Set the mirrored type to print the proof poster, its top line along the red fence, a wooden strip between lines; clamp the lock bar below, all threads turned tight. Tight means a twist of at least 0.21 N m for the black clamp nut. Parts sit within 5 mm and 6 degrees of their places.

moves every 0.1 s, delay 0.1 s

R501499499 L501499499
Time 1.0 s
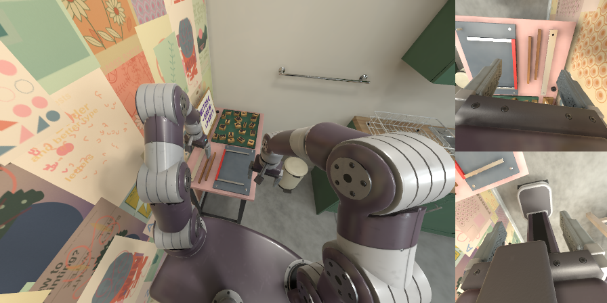C552 R538640323500600500594500465094e549538272 L466651368500600500406500535094e467545318 E521551

E490501
E464504
L500499498 E431507
R500499498 E404510
E394511
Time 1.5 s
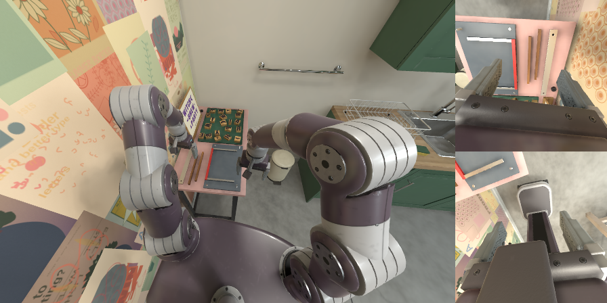C553 R516639330500600500599500486094e538537282 L436651357500600500401500514094e448545308 E508552

E407510
E437507
hold
hold
hold
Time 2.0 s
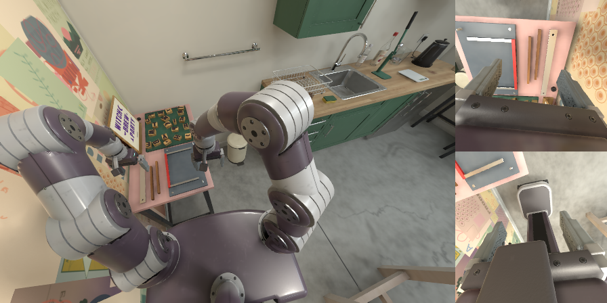C555 R483638330500600500598500519094e519536291 L398650330500600500402500481094e425544287 E489554

hold
hold
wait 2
B501497503
B503492510
B506486518
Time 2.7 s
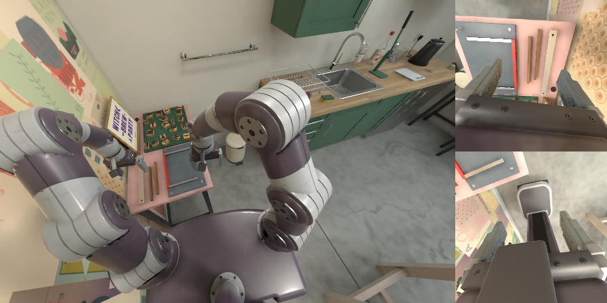C555 R482638330501600500598499520094e519536292 L397650329501600500402501480094e425544287 E488554

B508481526
B511475533
B514469540
B516463548
B519458555
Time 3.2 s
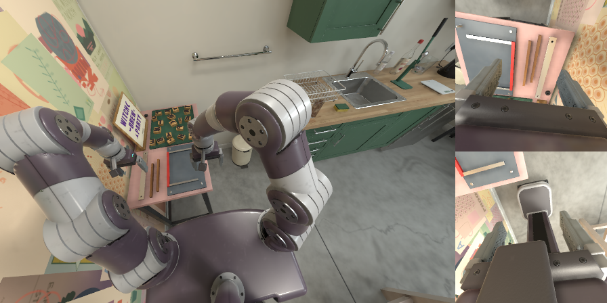C555 R483638330501600500598500520094e519536292 L397650329500600500402500480094e425544287 E488554

R502500500 B521454560
B523451565
B525447570
B527443575
B529441579
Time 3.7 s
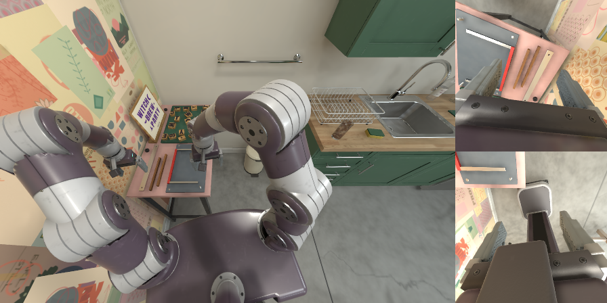C555 R482638330501600500598499520094e519536292 L397650329500600500402500480094e425544287 E488554

B530439582
B530437584
B531436585
L501499500 B532436586
B532435586
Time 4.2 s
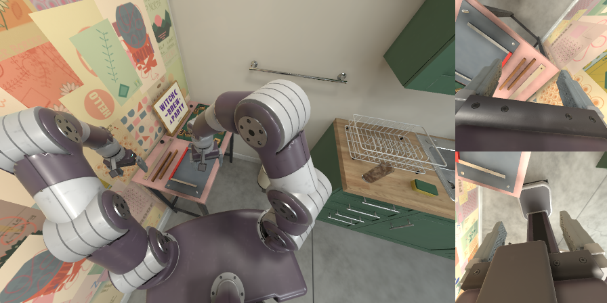C555 R482638330500600500598500520094e516536290 L397650329500600500402500480094e422544288 E488554

B531436585
B530437584
B530439582
B529441579
B527444575
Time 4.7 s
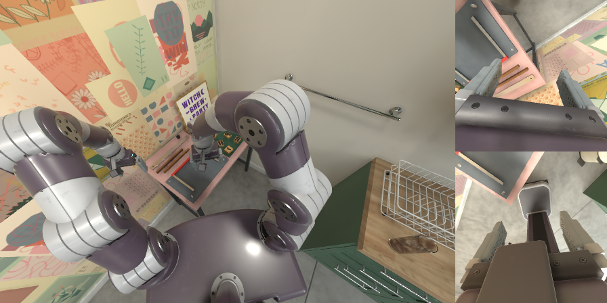C555 R482638330500600500598500520094e516536290 L397650329500600500402500480094e422544288 E488554

B525447570
B523450565
B521454560
B519459554
B516464548
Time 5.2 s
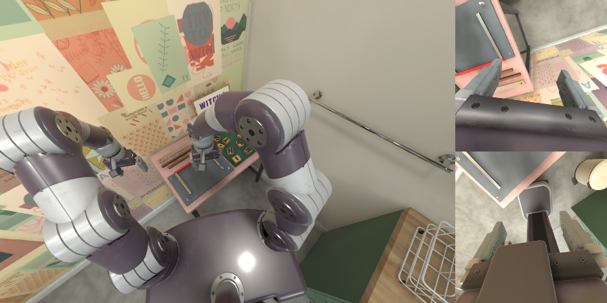C555 R482638330500600500598500520094e518536292 L397650329500600500402500480094e423544287 E488554

B513469541
B511475533
B509480526
B506486518
B503492510
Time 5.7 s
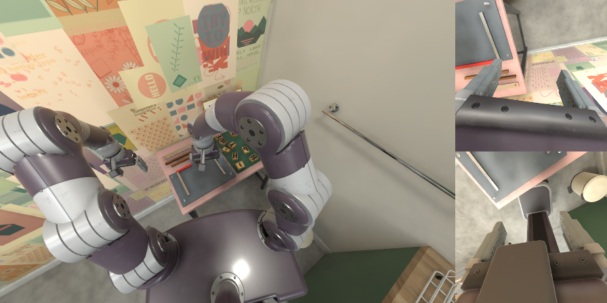C555 R482638330500600500598500520094e518536291 L397650329500600500402500480094e423544286 E488554

B502495507
B506489515
B514477531
B521465547
B527457559
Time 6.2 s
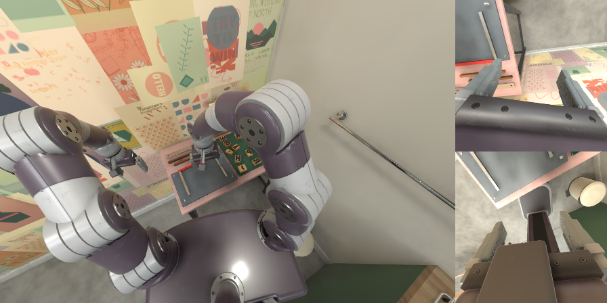C555 R483638331501600500598499520094e520536292 L398650330501600500402501480094e426544289 E488554

B530452566
B530451568
B528454563
B524462553
B517473538
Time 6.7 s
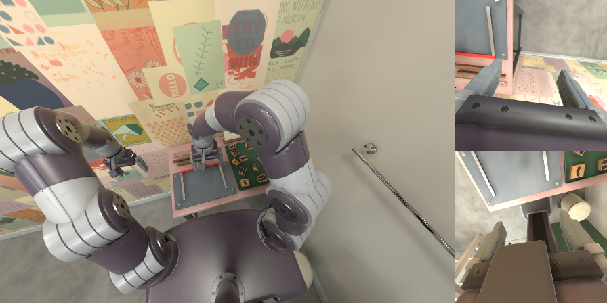C555 R482638330500600500598500520094e517536291 L396650329500600500402500480094e423544286 E488554

B509485521
hold
hold
hold
hold
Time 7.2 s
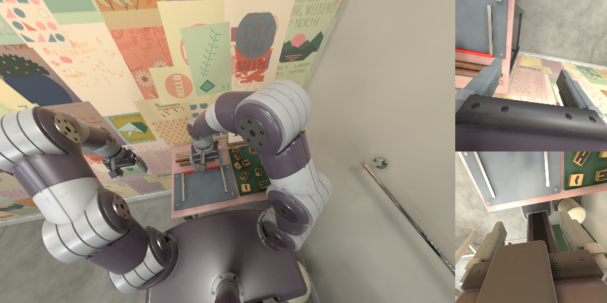C555 R482638330500600500598499520094e519536292 L397650329500600500402500480094e425544287 E488554

hold
hold
hold
hold
hold
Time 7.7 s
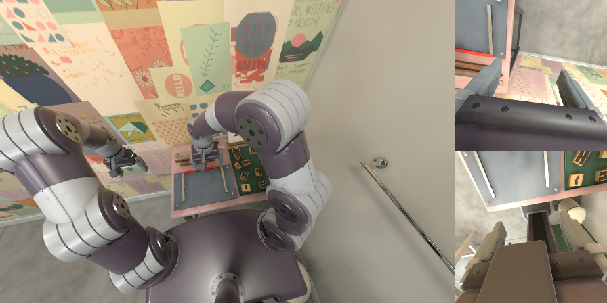C555 R482638330500600500598500520094e518536291 L397650329500600500402500480094e424544287 E488554

hold
B501499500
B509494500
B522486500
B534478500
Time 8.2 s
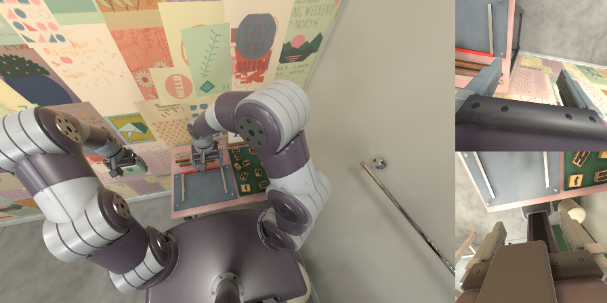C555 R482638331501600500598499520094e519536293 L397650330501600500402501480094e425544288 E488554

B540474500
B540475499
B532480499
B518489500
hold
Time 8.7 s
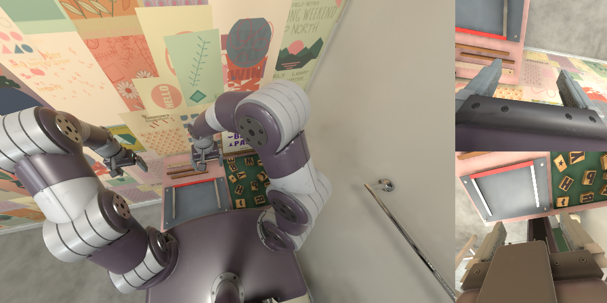C556 R482639328500600499598500520094e517536287 L397650327500600499402500480094e423544282 E488554

hold
hold
hold
hold
hold
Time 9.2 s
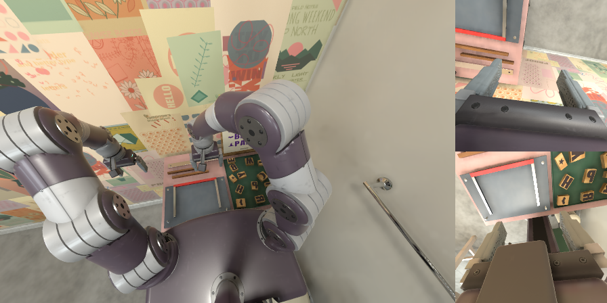C555 R482638330501600500598499520094e519536293 L397650330500600500402501480094e425544288 E488554

hold
hold
hold
hold
R513505502 L497508503500510500500
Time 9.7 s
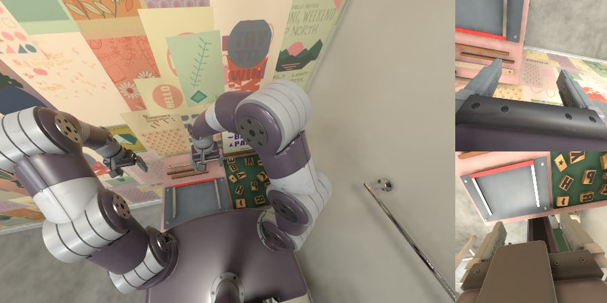C555 R482638330500600500598500520094e519536292 L397650329500600500402500480094e424544287 E488554

R527510504 L492516506500520500500
R542516505 L488522506500527500500
R553520505 L486525506501531501500
R559522505 L485527506501533501500
R561523505 L485526507501533501500
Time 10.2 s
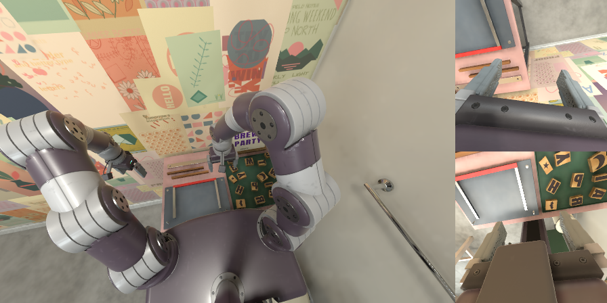C555 R501646332500600499598501520094e524536293 L391661332501600500403501522094e419550292 E488554

R561524506 L485526507500533501500
R561524506 L485527507500533501500
R561523506 L485527507501533500500
R561523505 L485527507501533500500
R561524505 L484529507501533501500
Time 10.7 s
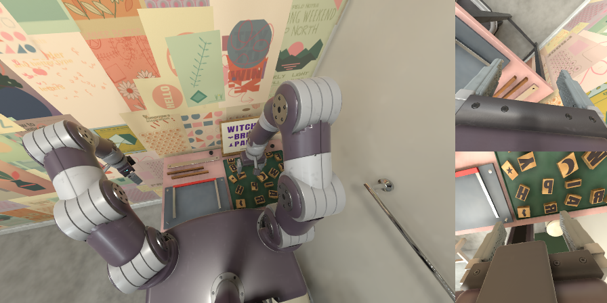C555 R532659335499600499598501520094e535539302 L383675336501600500433501574094e410563299 E488554

R561524505 L485532506501532501500
R560524506 L487539506501528501500
R557522506 L489544505501523501460
R546518504 L493538503500515501460
R532512502 L497527500500506501460
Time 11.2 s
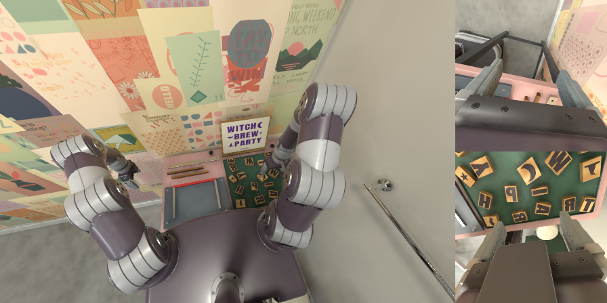C555 R561671338499600499598501520094e553548313 L376696339501600499477501597076e403581305 E488554

R517505500 L500513499501501501467
R506501499501499499500 L500504498
hold
hold
hold
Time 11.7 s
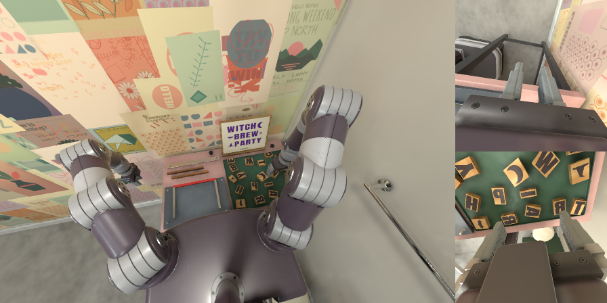C555 R567673338500600500598500521094e559551315 L375701340500600500479500598028e401587307 E488554

hold
hold
hold
R501499498 L501498498
hold
R501499499
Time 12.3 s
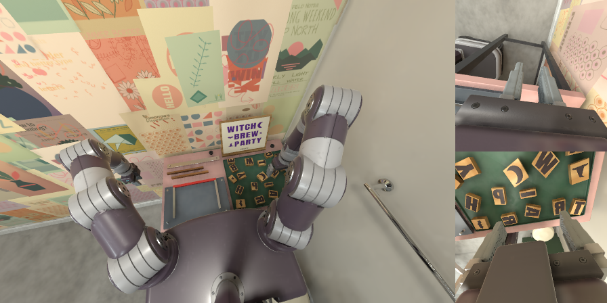C555 R567673338500600500598500521094e559551315 L376701339500600500479500598028e402587306 E488554

hold
hold
R503505507500494500500
R507512515500486500500
R510521525500478500500
R513526532500472500500
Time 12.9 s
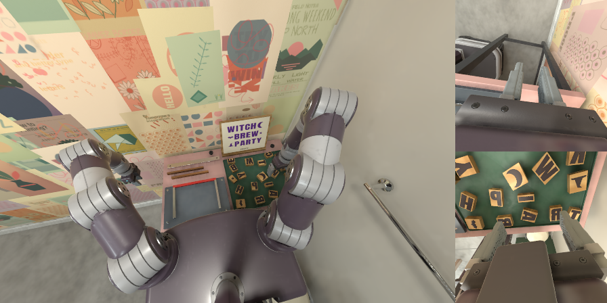C555 R570678345500600500592500538094e561557321 L376701340500600500479500598028e402587307 E488554

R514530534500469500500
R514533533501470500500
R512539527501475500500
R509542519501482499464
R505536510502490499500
